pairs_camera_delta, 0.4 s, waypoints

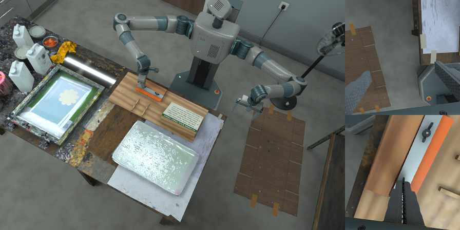R -204 -208 1803, -11 45 89, -21 86 -46, 3. L 448 -5 1631, -10 45 89, -91 -39 9, 128. Base. Camera 1579, 11 -45 -88

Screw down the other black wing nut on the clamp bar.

R: position x=+1 y=+1 z=-1 rotation rx=-3.3 ry=+13.5 rz=+26.6 grip=+39 | L: position x=+0 y=+0 z=+0 rotation rx=+0.0 ry=-0.1 rz=+0.0 | base forward=+0 left=+0 turn_left=+0.0
